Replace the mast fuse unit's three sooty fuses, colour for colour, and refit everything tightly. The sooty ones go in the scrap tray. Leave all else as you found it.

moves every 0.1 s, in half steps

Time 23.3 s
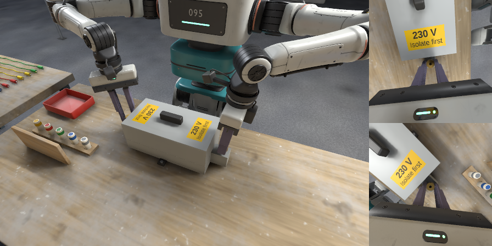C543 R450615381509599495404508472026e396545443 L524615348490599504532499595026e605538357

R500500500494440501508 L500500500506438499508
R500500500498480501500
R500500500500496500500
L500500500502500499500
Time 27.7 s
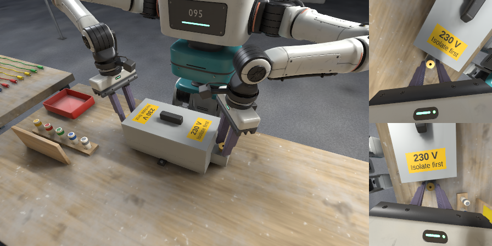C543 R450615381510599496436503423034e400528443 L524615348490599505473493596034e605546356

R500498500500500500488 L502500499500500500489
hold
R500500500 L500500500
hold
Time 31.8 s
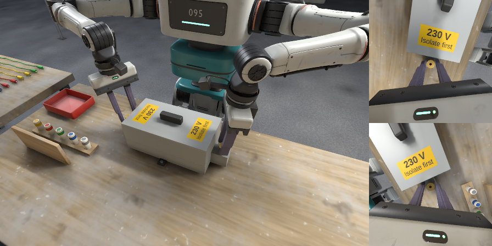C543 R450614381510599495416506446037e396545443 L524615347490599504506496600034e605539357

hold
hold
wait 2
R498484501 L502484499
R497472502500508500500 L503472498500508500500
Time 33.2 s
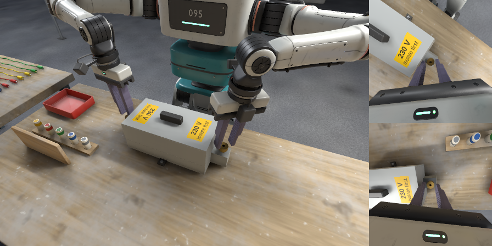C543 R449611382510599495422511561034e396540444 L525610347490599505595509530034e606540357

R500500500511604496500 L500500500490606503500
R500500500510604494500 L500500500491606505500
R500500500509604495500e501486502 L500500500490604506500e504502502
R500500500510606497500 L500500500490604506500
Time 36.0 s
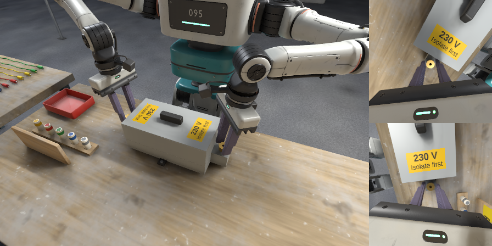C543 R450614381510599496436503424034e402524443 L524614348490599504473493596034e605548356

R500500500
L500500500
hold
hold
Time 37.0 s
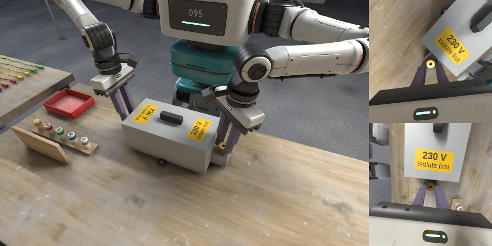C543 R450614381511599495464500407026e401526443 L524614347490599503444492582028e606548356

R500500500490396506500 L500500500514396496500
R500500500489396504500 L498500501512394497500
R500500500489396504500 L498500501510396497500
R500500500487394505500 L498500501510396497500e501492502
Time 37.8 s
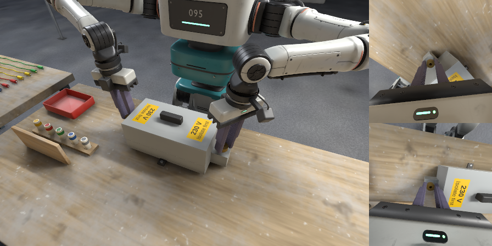C543 R450614382510599496593490466026e399533443 L525614347491600504418495443027e605545356

R501500497489396504500e499508498 L498500501510396497500
R502500499489394504500 L498500501510394497500
R502500499489394504500 L498500501510394497500
R502500499490396503500 L498498501511396496500e500496500
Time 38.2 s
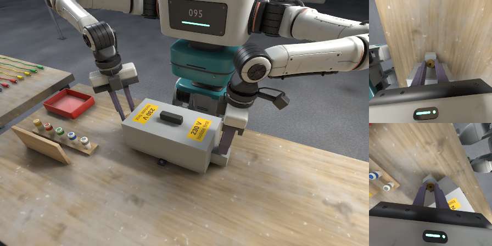C543 R449614381509600496590494543026e398535443 L525615347491599504484502401027e605545356

R502500499490396503500 L498498501511396496500
R502500499490394503500 L497498499511396496500
R502500499489394504500e498508501 L497498499512396497500e501492502
R502500499489396504500 L497498499511396498500
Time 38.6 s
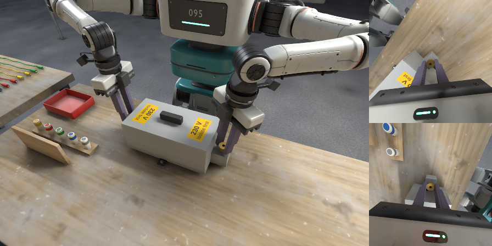C543 R449614381509599496542500591026e397537443 L525614347491600504550508414027e605544356

R502500499489396504500 L497498499510394497500
R502500499489396504500 L497498499510394497500
R502500499489394504500e496502505 L497498499510396497500
R502500499489394504500 L497500499510396497500
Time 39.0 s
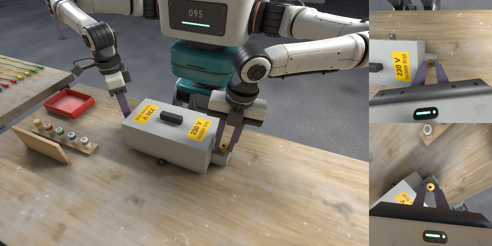C543 R450614381509599496456508589026e397539443 L525614347491599505598510485027e605543356

R502500499489396504500 L498500501510396497500e504492502
R502500499488396503500 L498500501510396497500
R502500499488394503500 L499498498510396497500
R502500499489394504500e498506501 L499498498510394497500
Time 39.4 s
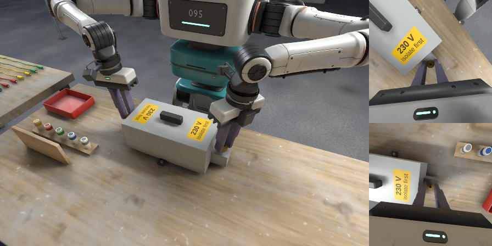C543 R450614381510599495409511540026e397542443 L525614348490599505585506552026e605542357

R500500500489396504500 L499498498510394497500
R500500500489396504500 L499500498509396495500
R500500500490402503510 L499500498509404495508e496488500
R500500500495438503508 L500500500507440496500
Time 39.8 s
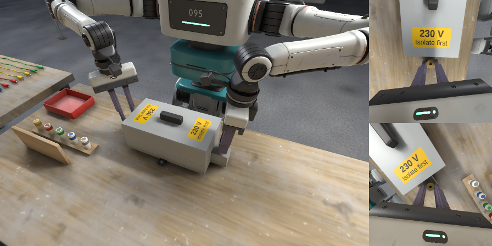C543 R450614381510599495411507455026e396543443 L524614347490599504516498599026e605541357

L500500500504478500500
hold
hold
hold
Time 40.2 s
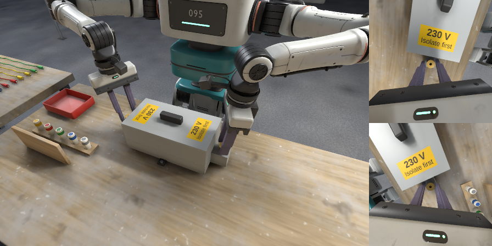C543 R450614381510599495416506447034e396543443 L524614347489599504506496600034e605540357

R500500500
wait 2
R498484501 L502484499
R497472502500506500500 L503470498500506500500
R498478501503542498500e500480504 L502478499496534500500
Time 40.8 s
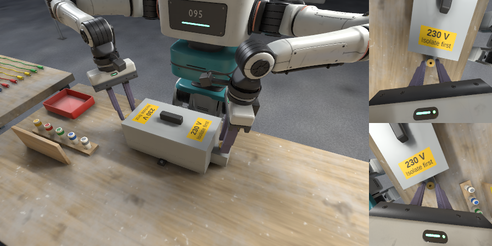C543 R449611381510599495415506448034e396542444 L525611347490599505508496600034e606539357

R500492500509582495500e501484502 L500492500492566502500
R499500498510598494500e502492499 L500500500493580504500
R500502500510602494500 L500502500493582504500
R500500500511602496500 L500500500491584505500
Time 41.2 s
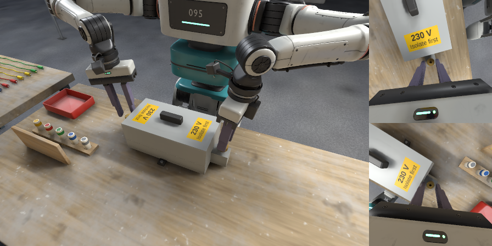C543 R449610381510599495402511514034e396540444 L525610347490599505559502581034e606540357

R500500500511602496500e501486502 L500500500491584505500
R500500500511602496500 L500500500490582503500
R500500500509602495500 L500500500490582503500
R500500500509602495500 L500500500493584504500
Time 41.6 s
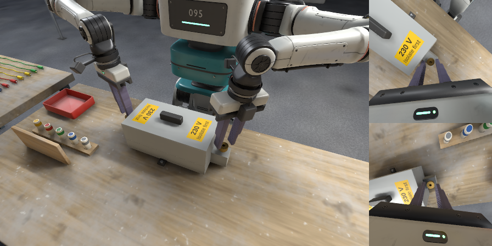C543 R449610381510599496433510573034e397537444 L525610347490599504592508538034e606542357

R500500500510602494500e503486501 L500500500493584504500
R500500500511602496500 L500500500490582503500
R500500500511602496500 L500500500490582503500e500498500
R500500500509600495500 L500500500493584504500
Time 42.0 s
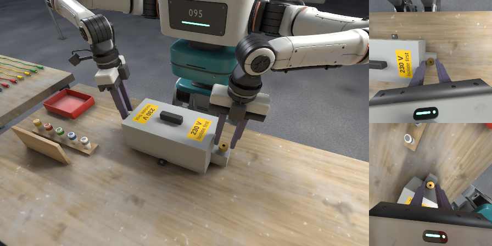C543 R449610382510599496513503599034e398535444 L525610347490599504594511468034e606542357

R500500500509600495500 L500500500493584504500
R500500500510602494500e503488501 L500500500491582505500
R500500500510602494500 L500500500491582505500
R500500500511602496500 L500500500492584502500
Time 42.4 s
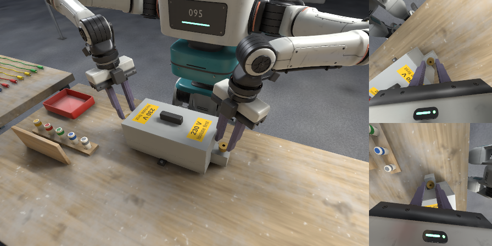C543 R449610381510599496578495563034e398533444 L525610347490599505557510418034e606543357

R500500500511602496500 L500500500492584502500
R500500500510602497500e505482501 L500500500493582504500e500498500
R501500502509602495500 L500500500491582505500
R501498502509602495500 L500500500491584505500
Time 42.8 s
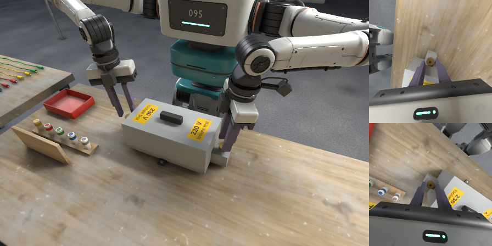C543 R449610382510599496599490490034e399530444 L525610347490599504497504400034e606544357

R500500500511602496500e504484500 L500500500492584502500
R499500498511602496500 L500500500492582502500
R500500500510602494500 L500500500491582505500
R500500500509602495500e506480503 L500500500491584505500
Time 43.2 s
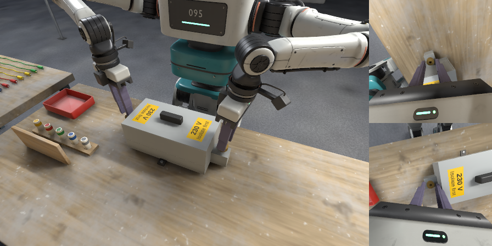C543 R449610382510599496563490423034e400527444 L525610347490599504439497421034e606545357

R500502500510594497500 L500502500493578504500
R502514499508558498500 L498516501497548502500
R503528498502520499500 L498528501
R502522499500504500500 L497522502500502500500
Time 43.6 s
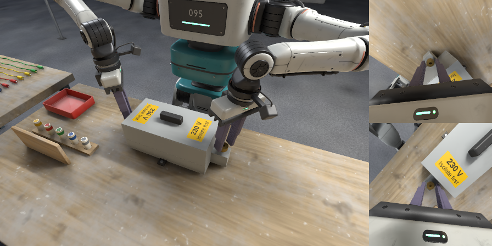C543 R450613381510599496523493403034e401525443 L525613347490599505414494449034e606547356

hold
hold
R500500500500498500489 L500498500500500500489
hold
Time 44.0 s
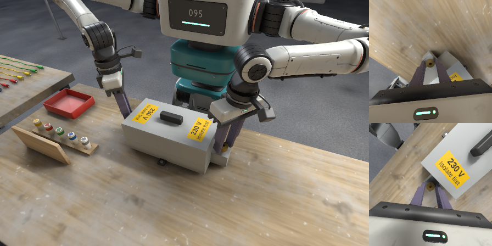C543 R450614381510599496523493403034e401525443 L524614348490599505414494449034e605547356

hold
hold
L499500498
hold
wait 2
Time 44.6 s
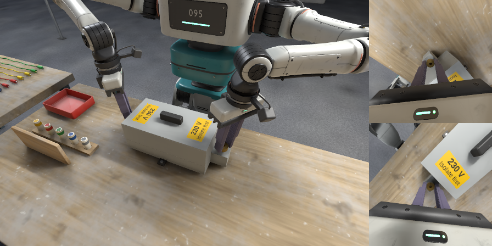C543 R450614381510599496523494403027e401526443 L525614348490599505414494449027e605547356

R500500500497458502500 L499500498502466499500e498488501
R500498500490416503500e496512500 L499500498505430497500
R500498500489400504500 L498500501507418496500
R500500500488398503500 L498500501508416498500
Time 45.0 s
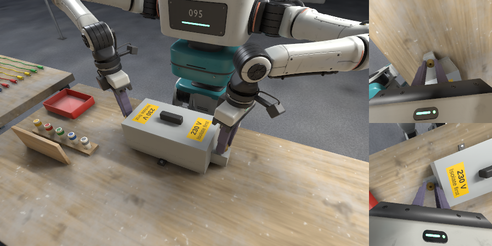C543 R450614381510599497559491420028e400528442 L525614347491599504436497423026e605545356

R500500500488398503500 L498500501508416498500
R500500500488398503500 L498500501508416498500
R502500499490398503500e497510499 L498500501510418497500
R502500499490398503500 L498498501510418497500
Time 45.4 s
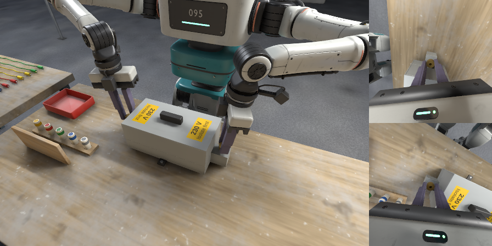C543 R450614381510599496598490485028e399531443 L525614347490599504493503400026e605545356

R502500499489398504500 L498498501510416497500
R502500499489398504500 L497500499510416497500
R500500500490398503500e497510502 L497500499510416497500
R500500500490398503500 L498500501508416498500
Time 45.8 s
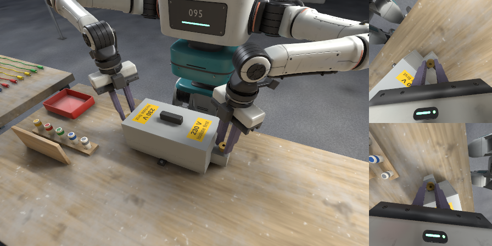C543 R450614381509599496581495558027e398534443 L525614347491600504553509416026e605545356

R502500499490398503500 L498500501509416499500e504496502
R500500500490398506500 L498500501509418499500
R500500500490398506500 L498500501508418498500
R500502500489398504500 L498500501510416497500
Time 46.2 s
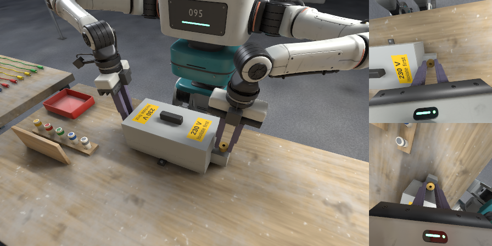C543 R450614381509599496508504600027e398536443 L525614347490599504595510471026e605544356

R500502500490398503500e498506501 L498500501510416497500e498490501
R500502500489398504500 L498500501508416498500
R500502500490398506500 L498500501508418498500
R499500498490398506500 L498500501510418497500
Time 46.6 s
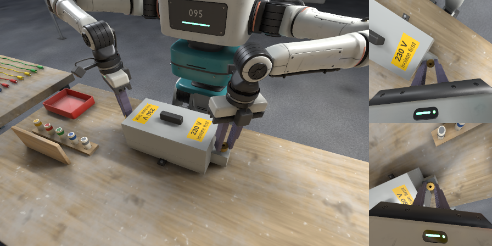C543 R450614381509599496436509577026e397538443 L525614347490599504594508534026e605543357

R499500498489398504500 L498500501510416497500
R501500497488398503500e496508505 L498500501508416498500
R501500497489398504500 L498500501508418498500
R502500499489398504500 L500500500510418497500
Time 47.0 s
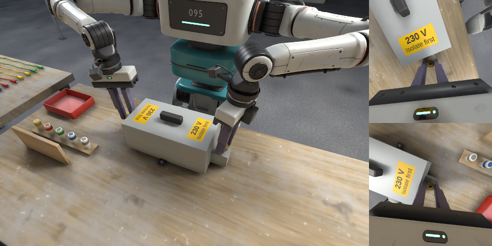C543 R450614381510599495402511519026e397540443 L525614347490599504562503578026e605543357

R502500499489398504500e498504501 L500500500510418497500e498494501
R500500500490404503500 L500500500507422496500
R500496500495440503500 L498496501505452497500
R500494500 L498494501502484499500
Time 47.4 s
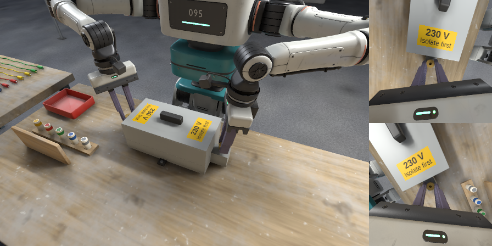C543 R450613381510599496415506448026e396541443 L524614347490599504507496600026e605542357

hold
R500498500499500498500
hold
hold
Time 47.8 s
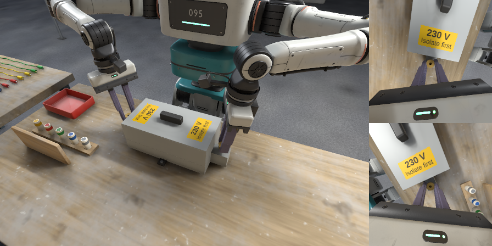C543 R450613381511599495416507447026e396541444 L524613347490599504506497600026e605542357

hold
R501478502500502500494 L501476502501500502494
R496460509500506500500 L509458504501506502500
R481464543499526503500 L546464515500526500500
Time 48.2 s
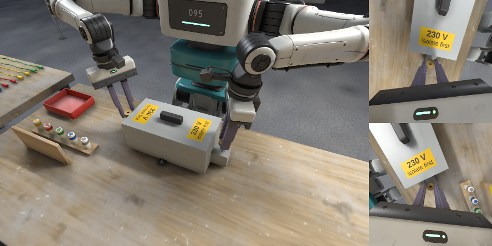C543 R450610382511599495415507448026e396540445 L525610347489599504507496600026e606540357

R465484576501548502500 L581484525501548497500
R461512585500554500500 L591512526502554499500
R467538575502546499500e474514579 L577538522502546499500
R481562543502526499500e485522546 L546564513500528500500
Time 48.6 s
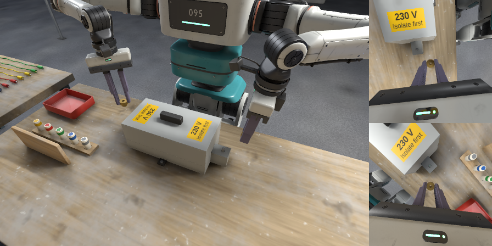C543 R443609397508599491403506478025e389540462 L541609352491599508539496592025e621544366

R493572516502510499500e494526513 L516574504
R499564503 L502562499
R499544498 L499544498
R500528500 L498528501e496498498
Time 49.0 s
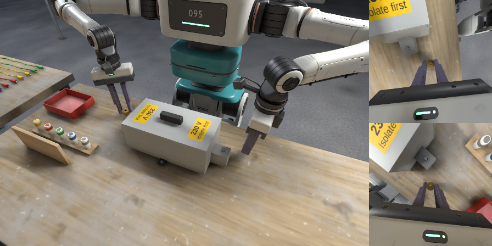C543 R441624400508599492401506486025e389545463 L544624353492599508546496589025e622548367

R500520500500500500515 L501522502500500500515e496496498
R500510500 L500510500e494500497
R500504500 Le500502500
hold
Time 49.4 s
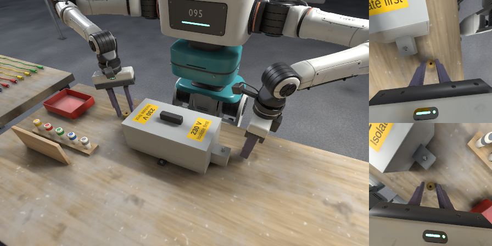C543 R441626400508599492401506486040e389547463 L544627354492599508546496588041e622548367

hold
hold
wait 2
R500474500 L500474500
R500444500 L500444500
